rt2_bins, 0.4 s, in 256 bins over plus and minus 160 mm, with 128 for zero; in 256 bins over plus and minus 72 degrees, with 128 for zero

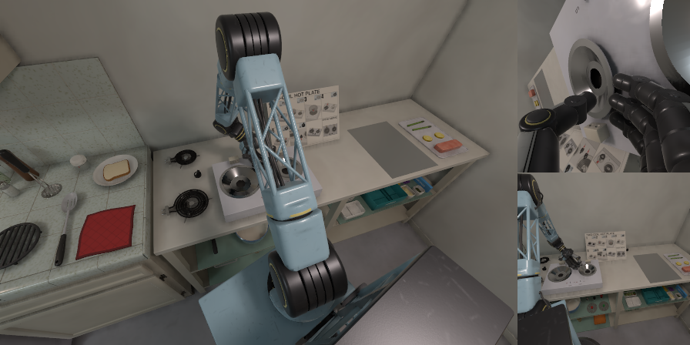R 554 -270 108, -50 -50 -70, 50 50 -71, 16, tips 0 -22 176, 30 20 178, 0 17 179, -30 20 178. Camera 5 160 841, 54 -36 -76, -55 -83 0

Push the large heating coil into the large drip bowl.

0 119 128 144 117 117 129 226 128 128 128 128 128 128 128 131 128 128 128 128
